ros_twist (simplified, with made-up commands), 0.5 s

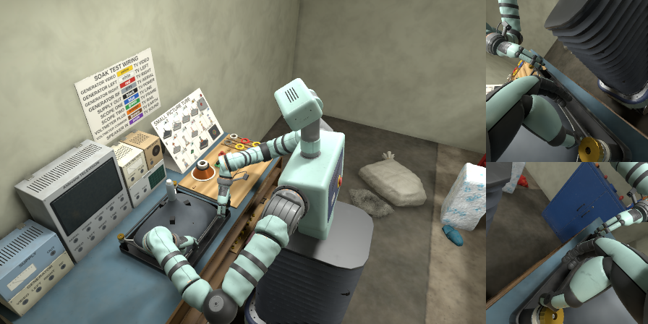R 336 84 874, 0 0 -100, -14 99 0, 55, tips 19 2 104, 20 71 106, 6 70 106. L 358 328 876, 0 0 -100, 23 97 0, 47, tips 5 -11 104, 20 -70 105, 5 -71 105. Base. Camera -99 873 1868, 32 -71 -63, -91 -41 0

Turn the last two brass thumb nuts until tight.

right_twist: {linear: {x: 0.026, y: -0.039, z: -0.001}, angular: {x: 0.00, y: 0.00, z: 0.00}}
right_gripper: {position: 0.049}
right_thumb: {thumb_x: 0.026, thumb_y: -0.003, thumb_z: 0.006}
right_index: {index_x: 0.000, index_y: 0.000, index_z: 0.000}
right_middle: {middle_x: 0.000, middle_y: 0.000, middle_z: 0.000}
left_twist: {linear: {x: -0.006, y: 0.046, z: -0.001}, angular: {x: 0.00, y: 0.00, z: 0.00}}
left_gripper: {position: 0.049}
left_thumb: {thumb_x: 0.010, thumb_y: 0.009, thumb_z: 0.000}
left_index: {index_x: 0.000, index_y: 0.000, index_z: 0.000}
left_middle: {middle_x: 0.000, middle_y: 0.000, middle_z: 0.000}
cmd_vel: {linear: {x: 0.000, y: 0.000}, angular: {z: 0.001}}
